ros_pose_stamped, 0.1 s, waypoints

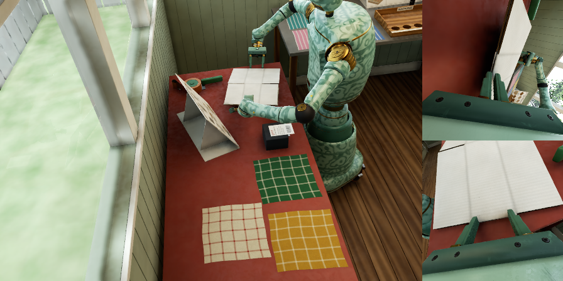R 407 -316 18, 15 80 -58, 98 -18 1, 64. L 492 132 80, -14 -81 -57, -10 -56 82, 6. Base. Camera 606 1687 1353, 6 -72 -70, -99 3 -11
right_pose: {position: {x: 0.4072, y: -0.3155, z: 0.0183}, orientation: {x: -0.682, y: -0.570, z: -0.355, w: 0.289}}
right_gripper: {position: 0.0643}
left_pose: {position: {x: 0.4916, y: 0.1324, z: 0.0803}, orientation: {x: 0.883, y: -0.075, z: -0.041, w: 0.462}}
left_gripper: {position: 0.0065}
base: {forward: 0.0000, left: 0.0000, turn_left: 0.000}

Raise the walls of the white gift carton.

right_pose: {position: {x: 0.4074, y: -0.3117, z: 0.0185}, orientation: {x: -0.681, y: -0.569, z: -0.358, w: 0.292}}
left_pose: {position: {x: 0.4914, y: 0.1264, z: 0.0903}, orientation: {x: 0.884, y: -0.070, z: -0.041, w: 0.461}}
left_gripper: {position: 0.0079}
base: {forward: 0.0002, left: -0.0001, turn_left: 0.000}
